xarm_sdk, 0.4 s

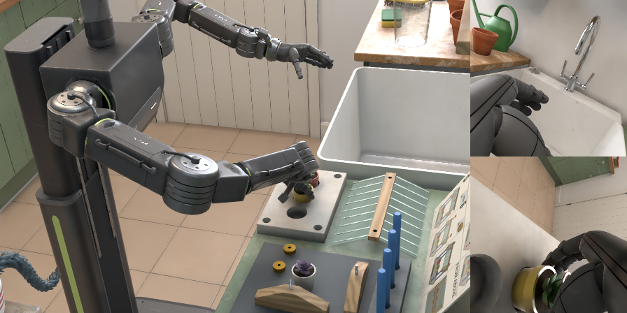R 484 49 54, 33 38 -86, -78 62 -2, 48, tips 13 8 105, 20 68 105, 6 69 105, -8 35 47, -18 35 43. L 447 396 206, 70 -58 -43, -68 -73 -12, 81, tips 13 10 103, 18 -89 104, 3 -90 105, -11 -90 102, -24 -88 86. Base. Camera 820 -1308 1043, -29 79 -53, 95 29 -8
right.set_servo_cartesian([484.1, 48.7, 53.8, -178.5, 30.3, -127.6])
right.set_gripper_position(505)
right.move_thumb(12.9, 7.9, 104.7)
right.move_index(20.2, 68.0, 105.3)
right.move_middle(5.6, 68.8, 105.3)
right.move_ring(-8.1, 35.5, 47.4)
right.move_little(-18.3, 35.3, 43.0)
left.set_servo_cartesian([447.1, 396.2, 205.8, -164.2, -63.7, -57.2])
left.set_gripper_position(850)
left.move_thumb(12.6, 10.3, 103.3)
left.move_index(17.7, -89.0, 104.3)
left.move_middle(3.3, -89.5, 105.2)
left.move_ring(-10.5, -90.1, 102.1)
left.move_little(-23.6, -87.9, 85.7)
base.move(0.0, 0.0, 0.0)

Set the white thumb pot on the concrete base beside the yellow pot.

right.set_servo_cartesian([484.9, 44.3, 95.0, -178.5, 30.3, -127.6])
right.set_gripper_position(642)
right.move_thumb(12.9, 1.9, 104.7)
right.move_index(20.2, 76.0, 105.3)
right.move_middle(5.6, 75.8, 105.3)
right.move_ring(-8.0, 34.1, 54.8)
right.move_little(-18.3, 34.1, 46.2)
left.set_servo_cartesian([447.0, 396.3, 205.9, -164.0, -63.7, -57.3])
base.move(0.1, 0.0, 0.0)
